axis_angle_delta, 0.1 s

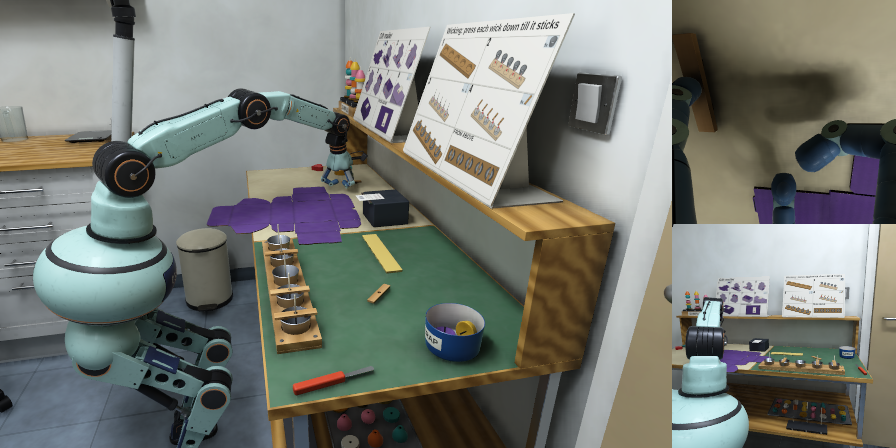R 606 373 5, 13 16 -98, -62 -76 -21, 64, tips 0 -82 147, 16 9 108, -17 9 109. Base. Camera 255 -1170 503, 19 91 -38, 98 -21 -1

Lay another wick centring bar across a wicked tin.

position: -0.1 -0.1 -0.4; rotation: -0.67 0.74 0.01 0.1; gripper: 6.4; thumb: 0.0 0.1 0.0; index: 0.0 0.0 0.0; middle: 0.0 0.0 0.0
base: 0.0 0.0 0.0
